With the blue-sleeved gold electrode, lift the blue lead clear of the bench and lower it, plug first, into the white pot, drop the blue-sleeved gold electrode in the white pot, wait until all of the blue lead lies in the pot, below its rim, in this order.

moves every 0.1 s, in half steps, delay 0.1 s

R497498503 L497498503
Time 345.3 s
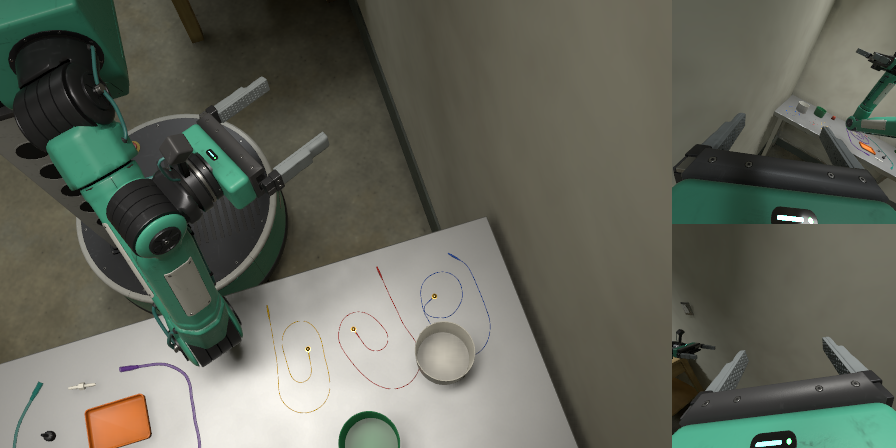C569 R471684358577506564564488424110e420772311 L471741493552511415418479447110e376800548

hold
L498496501
Re498502507 L497492500e502492499
L497486500e499488498
R496500501e495504512 L497484503e499484498
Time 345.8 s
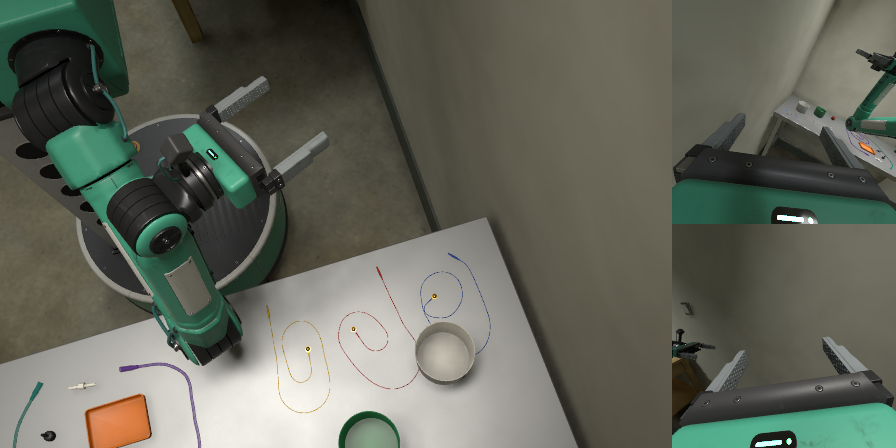C569 R471684358577506564564488424110e420772312 L471739493552511415418479447110e377799548

Re493504514 L497482503e500482500
Re493502516 L498478501e500480500
Re493502519 L497474500e502476499
Re489502522 L496472501e502472499
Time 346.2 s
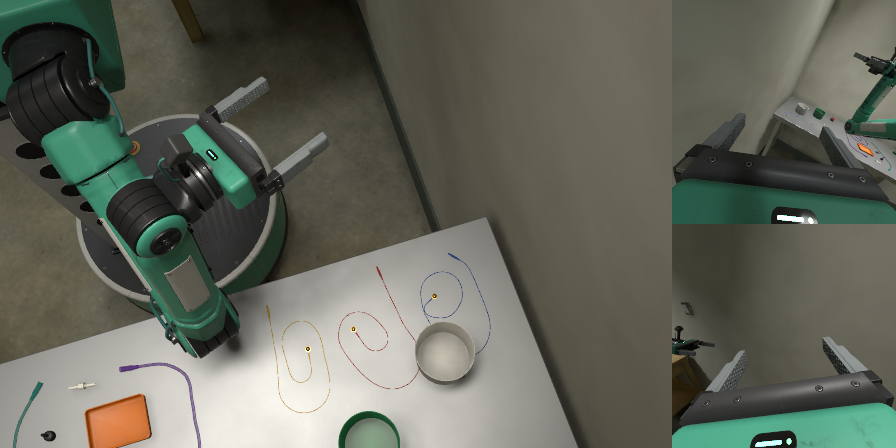C569 R471684358577506564564488424110e419773315 L471735493552511415418479447110e376795548

Re488500523 L497468503e500470500
Re485500526 L497466503e500466500
Re485500528 L498464501e500464500
Re482498531 L498462501e502462499
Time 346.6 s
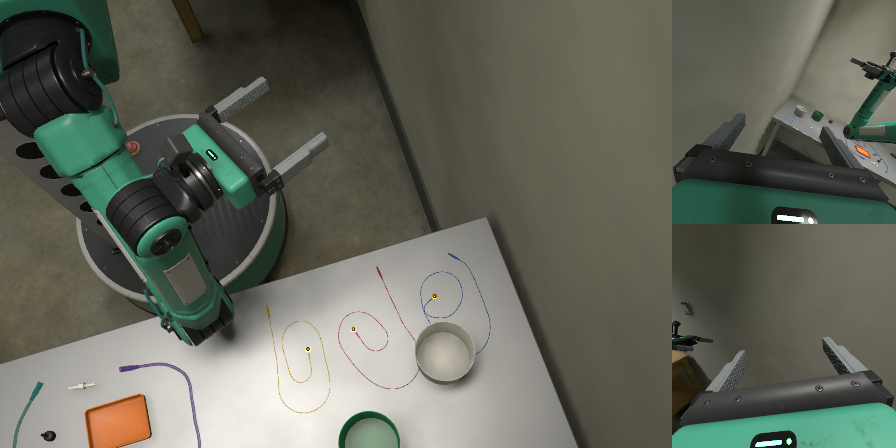C569 R471685358577506564564488424110e416773320 L470728493552511415418479447110e376788548

Re480498532 L498460501e502462499
Re478496534 L496456501e502460499
Re476494533 L496456501e501460502
Re476492533 L498456501e501458502
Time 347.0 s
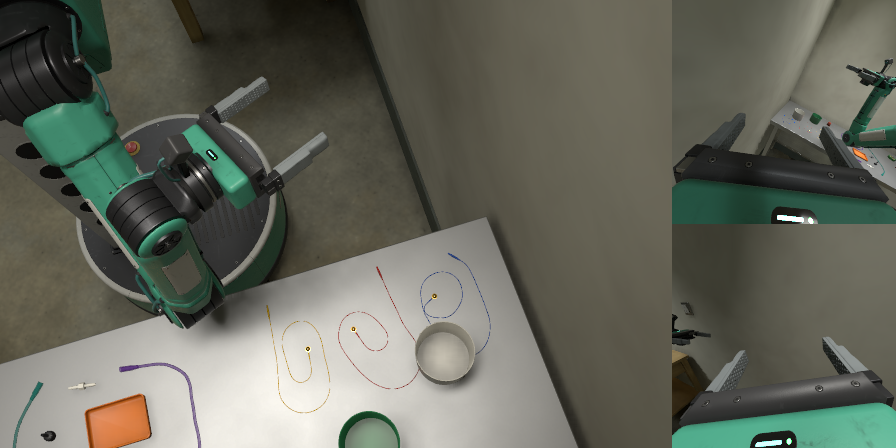C569 R471684358577506564564488424110e412772327 L470719493552511415418479447110e377780548

Re474492535 L498454501e503458500
Re474490535 L496454501e503458500
Re474488535 L496452501e504458502
Re474488535 L498452501e504458502
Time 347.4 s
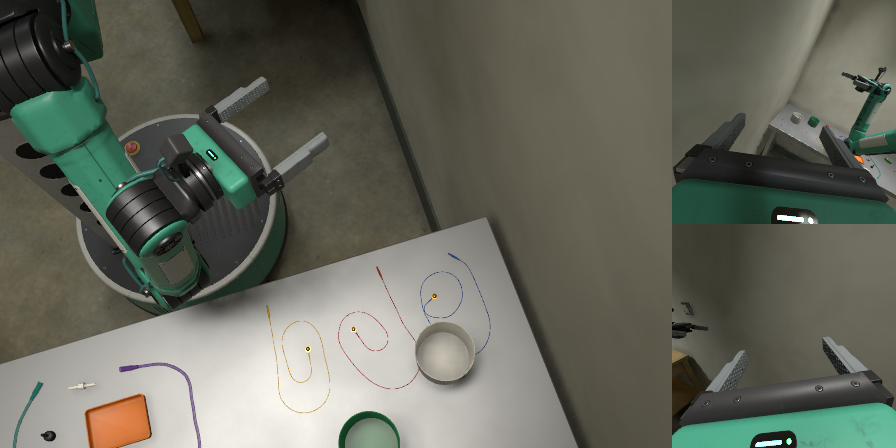C569 R471685358577506564564488424110e406770334 L470709493552511415418479447110e377770548

Re473486536 L498456501e503458500
Re471484534 L498458501e500460500
R496496501e471482534 L496460501e500460500
Re473480536 L496458501e500460500
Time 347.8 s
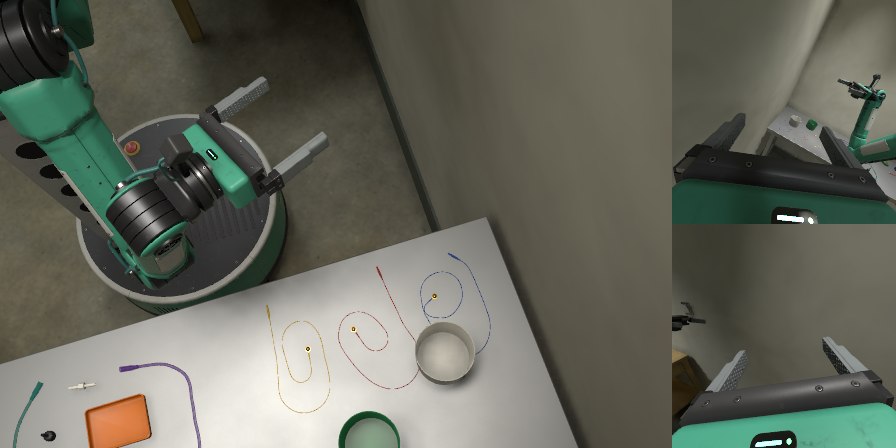C569 R471685358577507564564488424110e400767342 L471700493552511415418479447110e378761548

Re473478536 L497458500e502458499
Re471478534 L498460501e502460499
Re473476533 L498462501e499462498
Re473474533 L497462500e497462497
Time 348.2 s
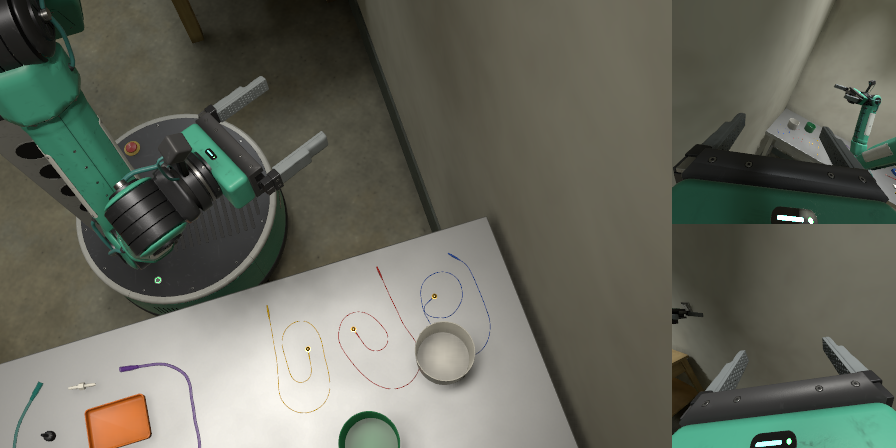C569 R470684358577507563564488424110e393762350 L471691493552511415418479447110e377752548

Re473472533 L497464500e496462495
Re476474530 L496468501e496466498
R498496501e481476524 L496472501e497470500
Re485480520 L497474500e500474500
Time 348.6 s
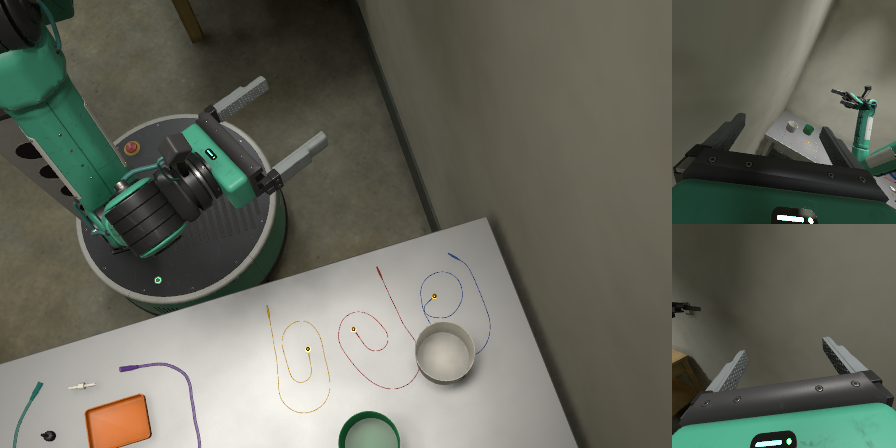C569 R471685358577507563564488424110e387757357 L470684493552511415418479447110e376744548

Re488484517 L498476501e503478500
Re490486513 L498480501e503482500
L497484500e502486499
L497486500e502490499
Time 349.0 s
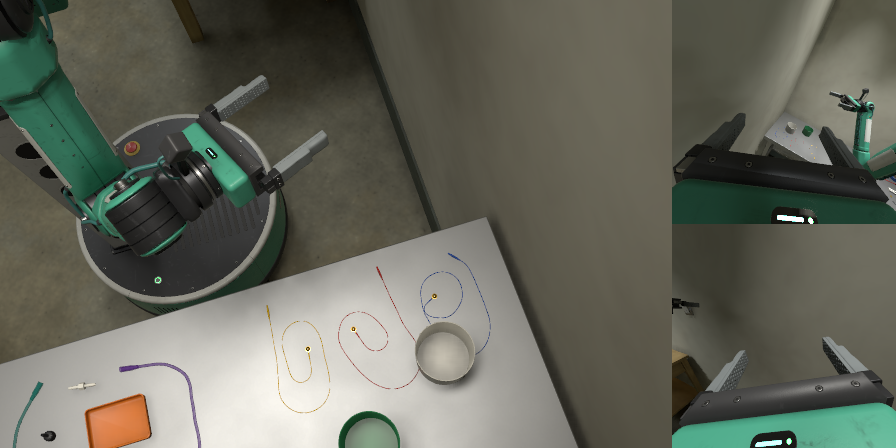C569 R471684358577507563564488424110e384753361 L471680493552511415418479447110e376739548

L497490500e503492500
L497494500
hold
R497496500
hold
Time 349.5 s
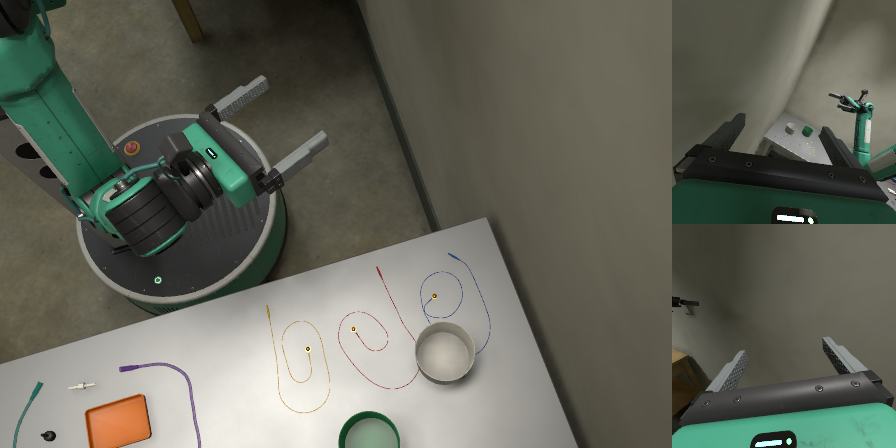C569 R471684358577507563564488424110e383752362 L471678493552511415418479447110e376737548

hold
R497500500
R501510494
R504522489501502502500
R510542481499506506500
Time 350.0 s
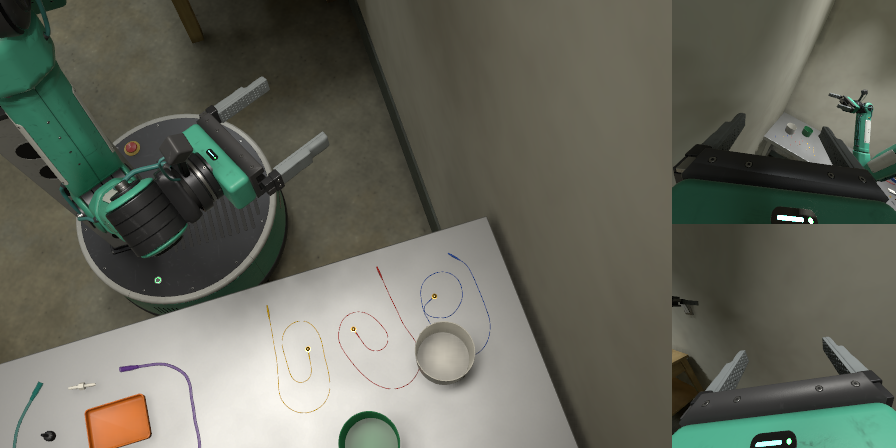C569 R471685358577507563564488424110e382752362 L471678493552511415418479447110e376737548

R518560472498508507491
R525578464498512510500
R526590460497516515484e481504524
R528594459496518517500e485502523
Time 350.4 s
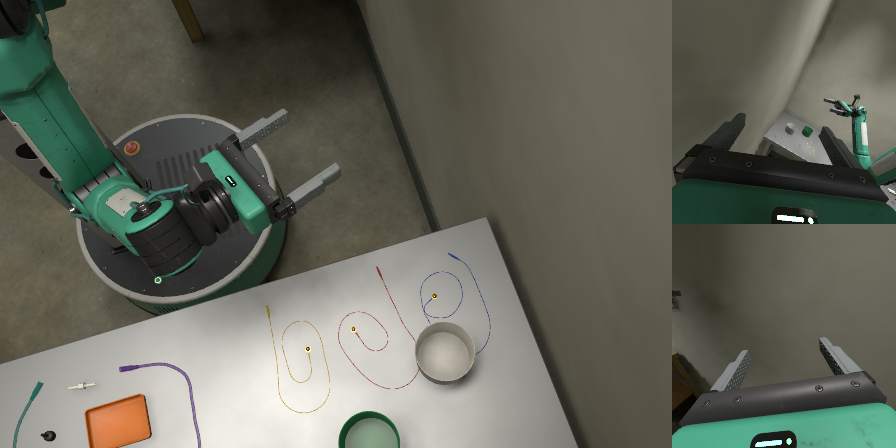C569 R475699352580512559560491420101e378752366 L471678493552511415418479447110e376737548

R529594460495520519491e488502517
R531596462495520519500e491502518
R531594462495522519491e497502515
R529594463497522521500e502502514
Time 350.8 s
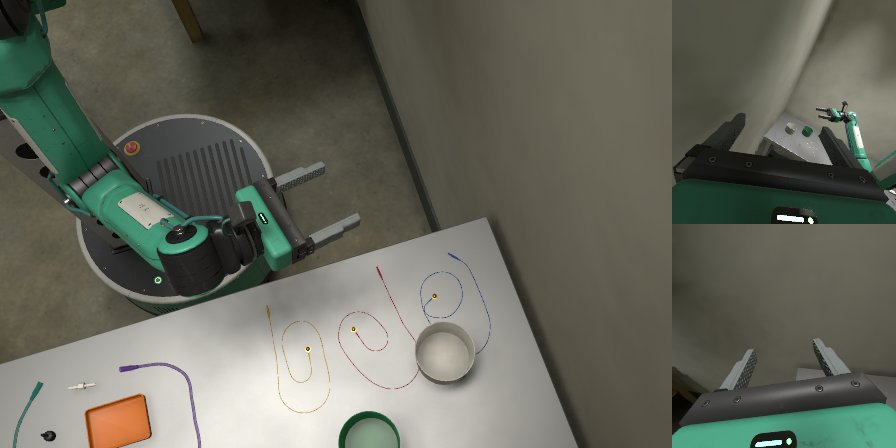C569 R483720343585525546549496413083e375753370 L471678493552511415418479447110e376737548

R529596463497522521492e507502515
R530596464495522519500e511500514
R534596466495520519491e517500514
R533594468495518519500e523500512
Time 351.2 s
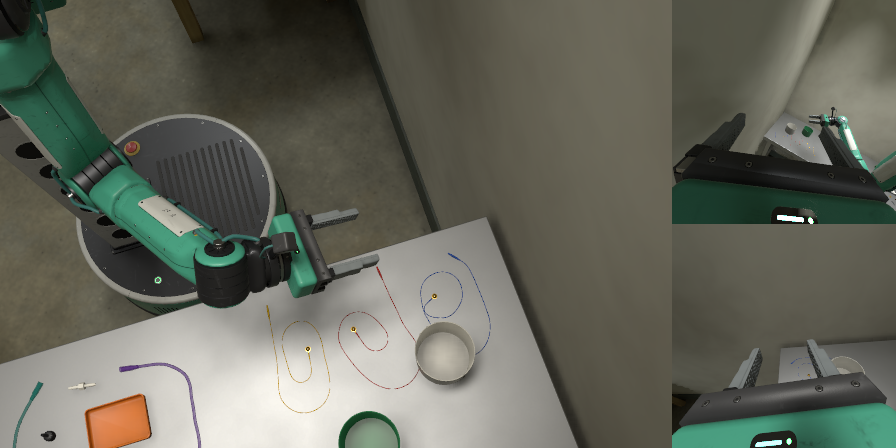C569 R490742335586539531534500406066e376753374 L471678493552511415418479447110e376737548

R533594470496518517495e525502511
R534594475496516514500e526502510
R533594478497514513500e529500507
R532592482e530498501
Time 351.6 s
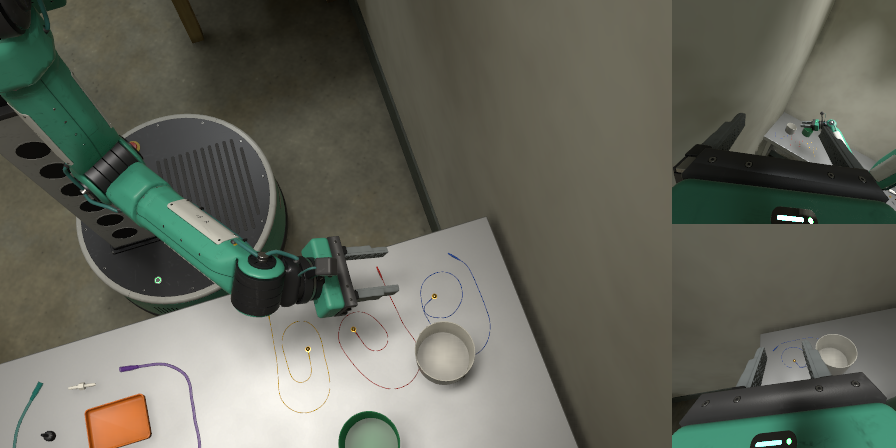C569 R498764328584551519522500403052e381754376 L471678493552511415418479447110e376737548

R531584487500504503500e529498497
R526568491e526498494
R522552495e522498495
R514538498e516498497
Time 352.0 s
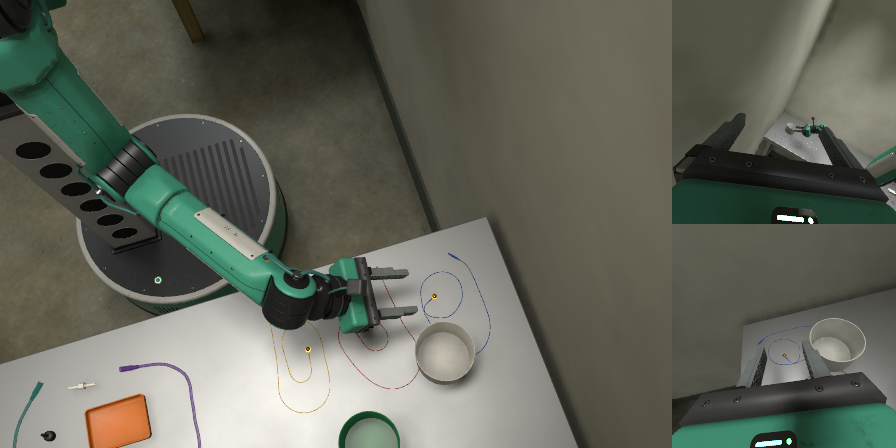C569 R505783325583554516519501402052e387753375 L471678493552511415418479447110e376737548

R508522501e511498501
R503508500
hold
hold
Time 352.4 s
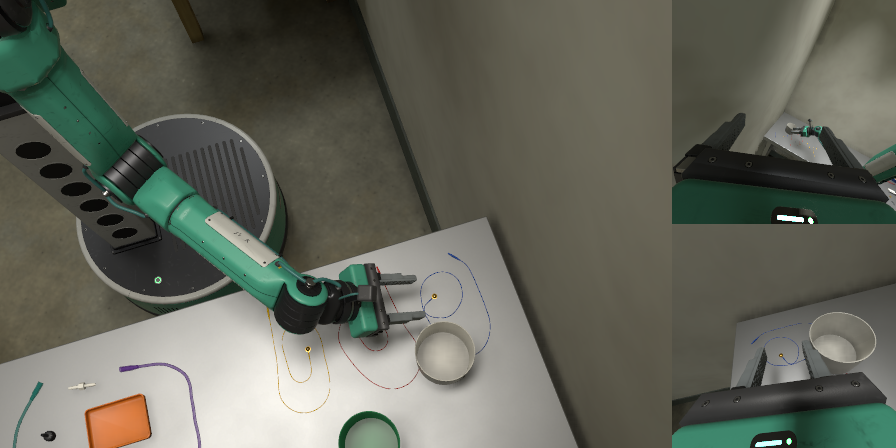C569 R507789325583554516518501402052e389753375 L471678493552511415418479447110e376737548

hold
hold
hold
R496496501
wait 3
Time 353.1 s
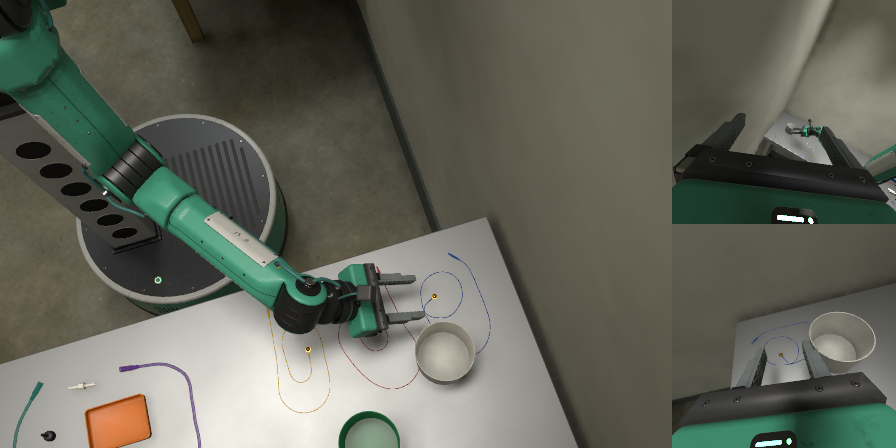C569 R507789325583554516518500402052e389753375 L471678493552511415418479447110e376737548

R503508503500500500490
R507522505500500500465
R512540508497502500500
R517554512497504500486
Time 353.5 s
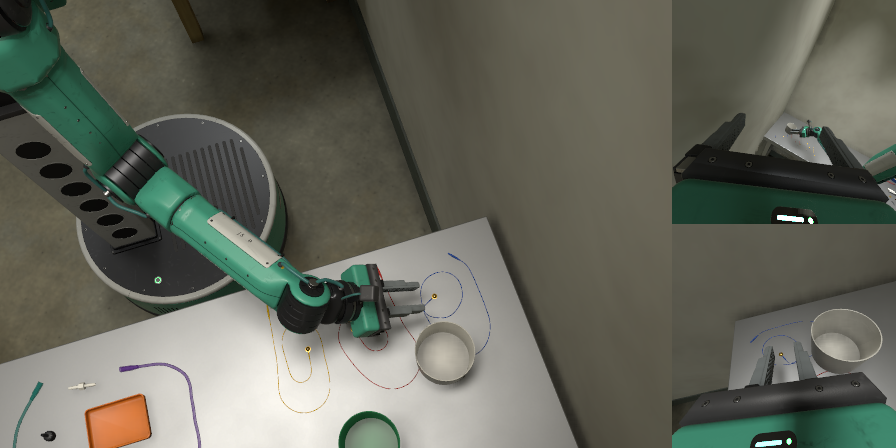C569 R508793326583554515518500402019e390753375 L471678493552511415418479447110e376737548

R519558513e526496507
R517550512e528496503
R512534508e520496499
R505520503
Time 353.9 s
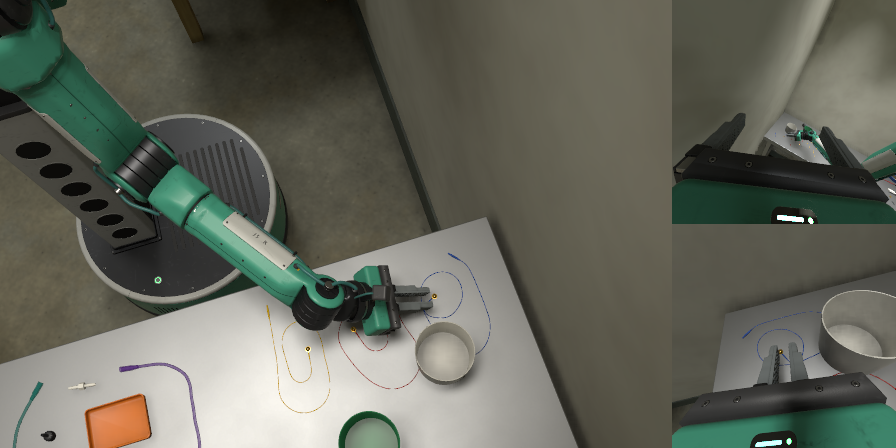C569 R513805328583554514517499401015e394752375 L471678493552511415418479447110e376737548

R501508502
hold
hold
hold
R500502500
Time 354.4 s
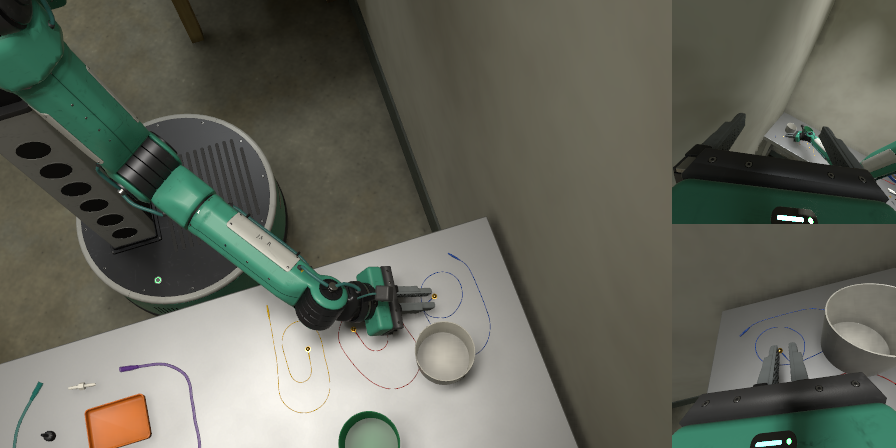C569 R513807329583554514517499401015e396752375 L471678493552511415418479447110e376737548

R501508502
R503508503
R503508503501500502500
R501508502
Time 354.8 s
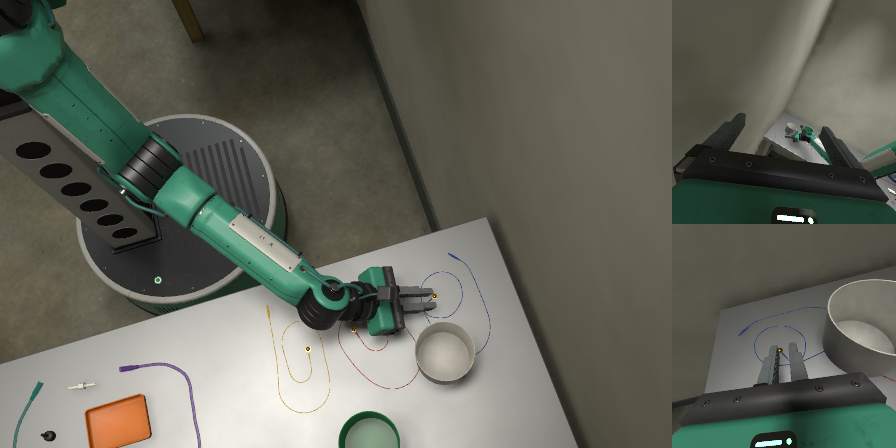C569 R514808329583554514517499401015e396752375 L471678493552511415418479447110e376737548

R501508502
R503508503
R497498500
hold
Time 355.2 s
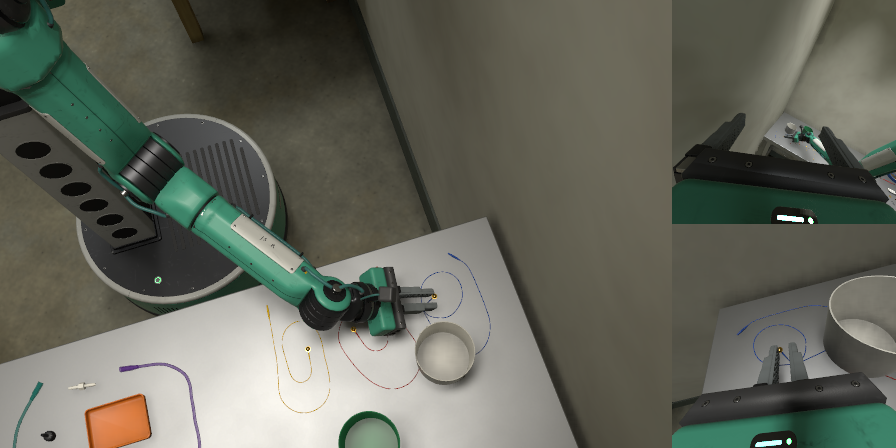C569 R514809329583555514517500401015e397751374 L470678493552511415418479447110e376737548

hold
hold
hold
hold
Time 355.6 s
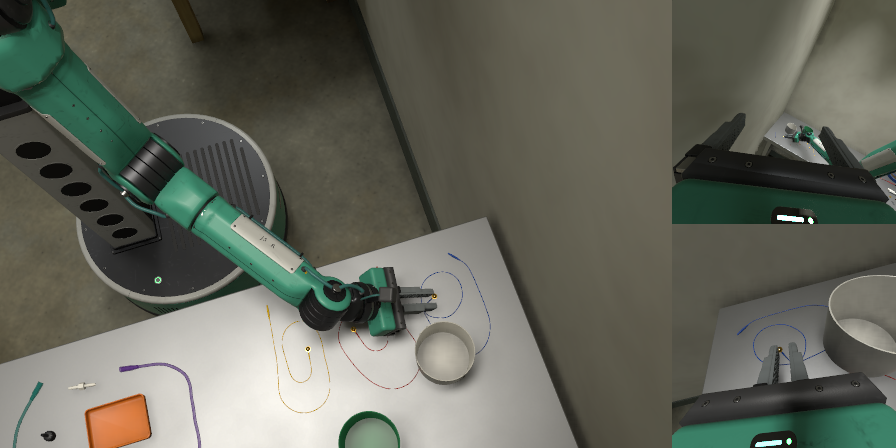C569 R514809329582555514517500401015e397751374 L471678493552511415418479447110e376737548

R498498501500500500485
hold
hold
hold
R500500500
